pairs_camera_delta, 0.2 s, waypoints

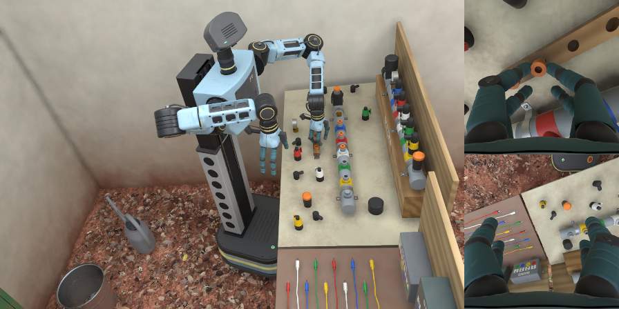R 147 12 1423, 20 71 67, 41 -68 61, 112, tips 19 -66 131, 19 66 131, -19 66 131, -19 -66 131. L 410 -72 1949, 20 71 67, 59 -64 50, 16, tips 19 12 132, 19 -20 132, -19 -21 131, -19 22 131. Base. Camera 1380, -20 -72 -67

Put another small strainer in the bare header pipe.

R: position x=+0 y=+0 z=+0 | L: position x=-2 y=-20 z=-38 rotation rx=+0.0 ry=-0.2 rz=-0.2 grip=-15 thumb thumb_x=+0 thumb_y=-3 thumb_z=-1 index index_x=+0 index_y=+3 index_z=-1 middle middle_x=+0 middle_y=+0 middle_z=+0 ring ring_x=+0 ring_y=+0 ring_z=+0 | base forward=+0 left=+0 turn_left=+0.0
